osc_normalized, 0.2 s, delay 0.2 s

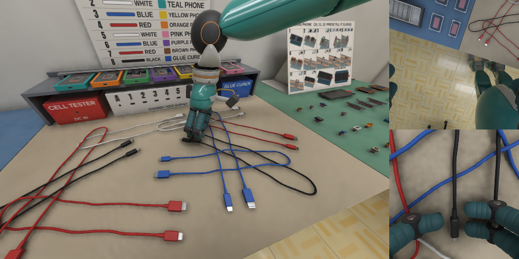R 414 -211 5, -6 10 -99, -54 83 12, 19, tips 0 -19 129, 12 18 130, -12 18 130. L 346 330 490, 0 0 -100, 0 -100 0, 126, tips 0 75 145, 12 -74 147, -12 -74 147. Base. Head -32 39. Camera 181 -46 253, 66 -41 -63, -53 -85 0

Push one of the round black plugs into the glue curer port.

[0.025, -0.045, -0.003, 0.000, 0.000, 0.000, 0.70, 0.000, 0.000, 0.000, 0.000, 0.000, 0.000, 0.000, 0.000, 0.000, 0.000, 0.000, 0.000, 0.000, 0.000, 0.000, -1.00, 0.000, 0.000, 0.000, 0.000, 0.000, 0.000, 0.000, 0.000, 0.000, 0.000, 0.000, 0.000, 0.000, 0.000]
